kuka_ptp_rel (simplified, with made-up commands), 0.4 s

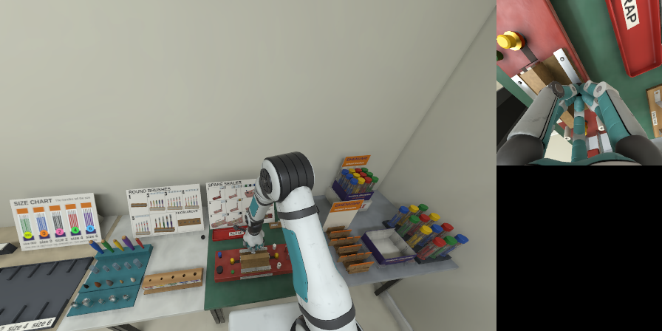R joints -13 39 122 0 19 95, 471 98 92, 0 0 -100, 14 -99 0, 9, tips 0 -12 147, 12 -4 147, 8 10 147, -7 10 147, -13 -4 147. Torso joints 755. Base. Camera 29 178 956, 80 -9 -60, -11 -99 0

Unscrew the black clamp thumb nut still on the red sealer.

PTP_REL {A1 0.00, A2 0.83, A3 -0.36, A4 0.16, A5 -0.30, A6 35.02}
GRIP(7.9)
